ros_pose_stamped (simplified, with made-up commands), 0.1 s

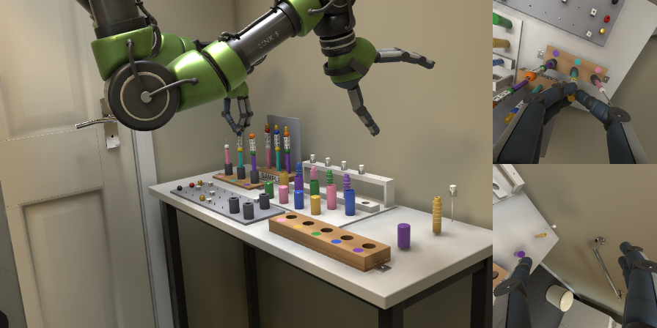R 578 -348 300, 78 -24 -58, 47 -39 79, 126, tips 0 -75 146, 12 74 147, -12 74 147. L 653 295 167, 0 -1 -100, -27 96 -1, 0, tips 0 8 145, 12 -5 145, -12 -10 147. Base. Camera -174 -952 416, 55 80 -24, 81 -58 -7
right_pose: {position: {x: 0.5783, y: -0.3484, z: 0.2997}, orientation: {x: 0.771, y: 0.440, z: 0.317, w: 0.334}}
right_gripper: {position: 0.1261}
right_thumb: {thumb_x: 0.0000, thumb_y: -0.0749, thumb_z: 0.1456}
right_index: {index_x: 0.0115, index_y: 0.0737, index_z: 0.1467}
right_middle: {middle_x: -0.0115, middle_y: 0.0737, middle_z: 0.1467}
left_pose: {position: {x: 0.6528, y: 0.2955, z: 0.1668}, orientation: {x: 0.134, y: -0.991, z: 0.003, w: 0.001}}
left_gripper: {position: 0.0000}
left_thumb: {thumb_x: 0.0000, thumb_y: 0.0084, thumb_z: 0.1446}
left_index: {index_x: 0.0115, index_y: -0.0052, index_z: 0.1452}
left_middle: {middle_x: -0.0115, middle_y: -0.0103, middle_z: 0.1467}
base: {forward: 0.0000, left: 0.0000, turn_left: 0.000}

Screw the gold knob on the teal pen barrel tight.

right_pose: {position: {x: 0.5784, y: -0.3482, z: 0.2997}, orientation: {x: 0.771, y: 0.440, z: 0.317, w: 0.334}}
right_index: {index_x: 0.0115, index_y: 0.0736, index_z: 0.1468}
right_middle: {middle_x: -0.0115, middle_y: 0.0736, middle_z: 0.1468}
left_pose: {position: {x: 0.6536, y: 0.2961, z: 0.1669}, orientation: {x: -0.066, y: -0.998, z: 0.001, w: -0.002}}
left_thumb: {thumb_x: 0.0000, thumb_y: 0.0002, thumb_z: 0.1412}
left_index: {index_x: 0.0115, index_y: -0.0022, index_z: 0.1437}
left_middle: {middle_x: -0.0115, middle_y: -0.0013, middle_z: 0.1431}
base: {forward: 0.0000, left: 0.0001, turn_left: 0.000}
